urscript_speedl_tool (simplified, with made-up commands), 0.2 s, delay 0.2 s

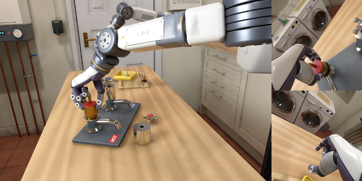R -165 186 1086, -3 100 -2, -100 -3 3, 30, tips 15 15 124, 15 78 125, 6 44 74, -10 40 66, -21 39 60. L -153 270 607, 0 100 0, 96 0 -28, 34, tips 14 -21 124, 24 -68 126, 5 -70 125, -10 -43 56, -22 -42 51. Base. Camera 368, -1 35 94, 100 4 0

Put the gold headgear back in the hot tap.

right: speedl(in_tool([0.000, 0.000, 0.000, 0.00, 0.00, 0.00]), a=5)
right: rq_move(174)
right: set_thumb([0.000, 0.000, 0.000])
right: set_index([0.000, 0.000, 0.000])
right: set_middle([0.000, 0.000, 0.000])
right: set_ring([0.000, 0.000, 0.000])
right: set_little([0.000, 0.000, 0.000])
left: speedl(in_tool([0.002, 0.002, -0.002, -0.01, -0.01, 1.47]), a=5)
left: rq_move(205)
left: set_thumb([0.000, 0.000, 0.000])
left: set_index([0.000, 0.000, 0.000])
left: set_middle([0.000, 0.000, 0.000])
left: set_ring([0.000, 0.000, 0.000])
left: set_little([0.000, 0.000, 0.000])
set_base([0.000, 0.000, 0.00])
